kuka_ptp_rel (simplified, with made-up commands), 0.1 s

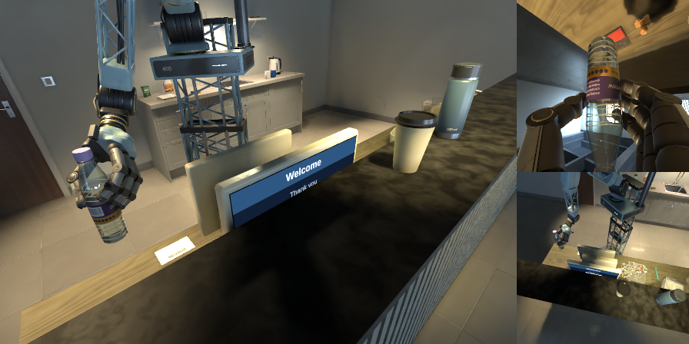R joints -16 55 -25 130 -20 -60 -64, 724 -19 378, 79 12 -60, -12 99 5, 48, tips 0 -35 176, 30 35 178, 0 36 178, -30 29 178. Torso joints 868. Camera 1145 413 675, -87 -14 -48, -12 99 -7

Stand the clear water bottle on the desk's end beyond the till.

PTP_REL {A1 1.02, A2 2.48, A3 0.26, A4 -1.27, A5 1.84, A6 -0.93, A7 0.27}
GRIP(33.4)
